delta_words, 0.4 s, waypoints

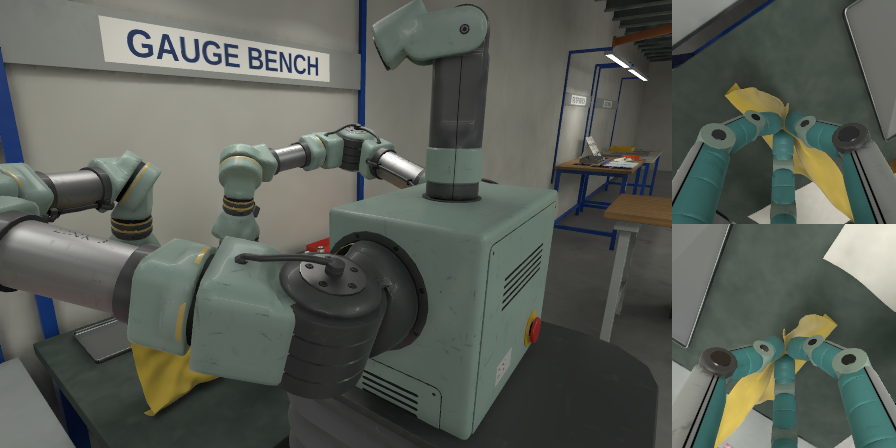R -223 326 798, -17 97 16, 73 23 -64, 4, tips 0 -9 147, 8 6 147, -9 6 147. L -357 326 644, -17 97 16, -73 -23 65, 4, tips 0 10 147, 9 -6 147, -8 -6 146. Base. Camera 1372, 0 26 97, 100 0 0

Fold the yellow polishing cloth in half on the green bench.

R left 27 down 31 away 24 tipaway 2 tipleft 2 close 2t500503499i500499500m501499500 L left 27 down 31 away 23 tipaway 2 tipleft 2 close 2t500498499i500501500m500501500 B500500500
